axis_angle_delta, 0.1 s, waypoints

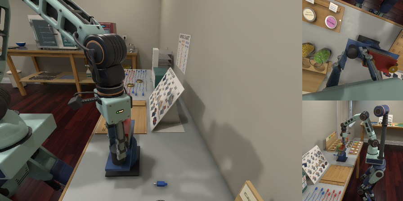R 441 -85 186, 0 0 -100, -54 84 0, 48. Base. Camera 520 -401 514, 6 88 -47, 100 -5 3

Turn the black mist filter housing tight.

position: 0.1 0.0 -0.1; rotation: 0.00 0.00 1.00 12.6
base: 0.0 -0.1 0.0
